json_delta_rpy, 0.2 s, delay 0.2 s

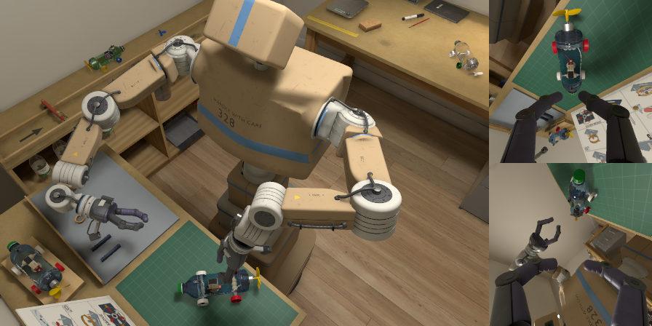R 461 -83 187, -37 90 -22, -57 -41 -71, 37, tips 0 -27 130, 0 26 131. L 440 152 164, 21 -29 -94, 77 64 -2, 24, tips 0 21 146, 0 -20 147. Base. Camera 710 410 1087, -50 -34 -79, -56 83 0

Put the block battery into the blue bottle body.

{"done": true}
